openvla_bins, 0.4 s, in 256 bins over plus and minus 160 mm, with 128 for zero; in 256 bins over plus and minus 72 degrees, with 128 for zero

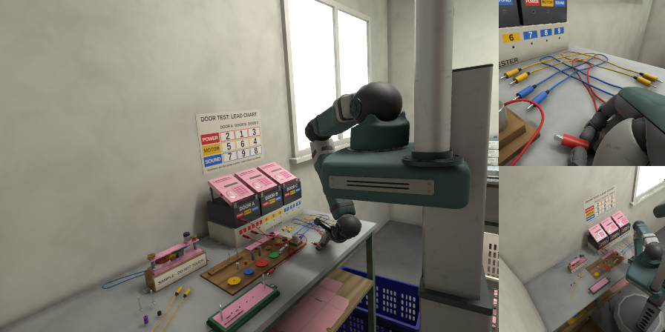R 273 324 1064, -44 78 44, 47 -21 86, 0, tips 19 36 105, 19 60 106, 6 44 70. Camera 527, -10 -98 -18

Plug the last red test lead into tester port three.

128 128 128 128 128 128 0 129 129 127 128 128 128 128 128 126
